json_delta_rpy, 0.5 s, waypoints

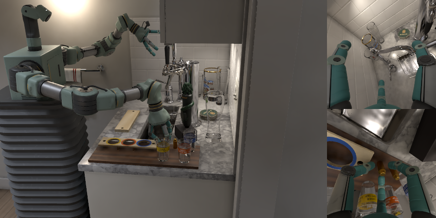R 643 -251 47, 21 -3 -98, 97 -12 21, 36, tips 0 -26 146, 23 13 147, -23 13 146. L 602 333 357, 81 -11 -57, -14 -99 0, 142, tips 0 82 147, 71 -41 147, -71 -41 147. Base. Camera 681 -1472 678, -3 93 -37, 100 3 -2

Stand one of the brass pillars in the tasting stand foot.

{"right": {"position": {"x": 0.4, "y": 0.6, "z": -0.3}, "grip": 0.12, "thumb": {"thumb_x": 0.0, "thumb_y": 8.6, "thumb_z": 0.0}, "index": {"index_x": -9.8, "index_y": -5.8, "index_z": 0.1}, "middle": {"middle_x": 7.8, "middle_y": -4.0, "middle_z": 0.0}}, "left": {"position": {"x": 0.3, "y": -0.1, "z": -0.2}}, "base": {"forward": 0.0, "left": -0.1, "turn_left": 0.0}}
